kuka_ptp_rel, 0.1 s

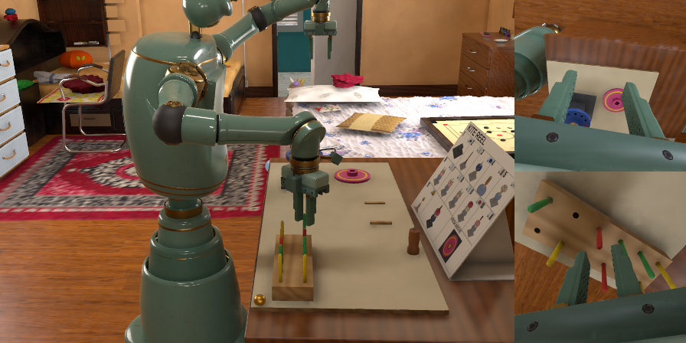R joints 74 88 -72 99 119 -101 -2, 397 -527 144, 0 -1 -100, 70 -71 0, 26. L joints 132 59 -100 96 160 -135 -8, 462 344 374, 1 0 -100, 99 -11 1, 52. Torso joints 312. Base. Camera 382 -1775 730, -7 93 -35, 100 6 -3

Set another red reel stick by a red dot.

R: PTP_REL {A1 -0.24, A2 -0.15, A3 -0.14, A4 -0.16, A5 -0.33, A6 0.49, A7 -0.23}
